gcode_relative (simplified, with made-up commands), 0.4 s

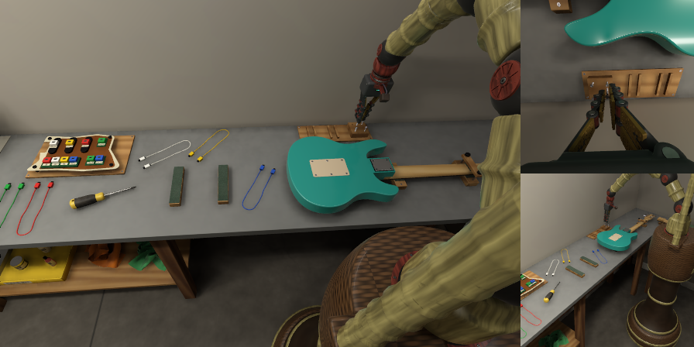R 741 -108 113, 10 1 -99, -2 100 0, 8. Base. Camera -89 362 832, 62 -7 -78, -7 -100 3

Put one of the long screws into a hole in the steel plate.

G91 G1 X-50.7 Y0.0 Z37.0 A0.0 B0.0 C0.0 S0.4
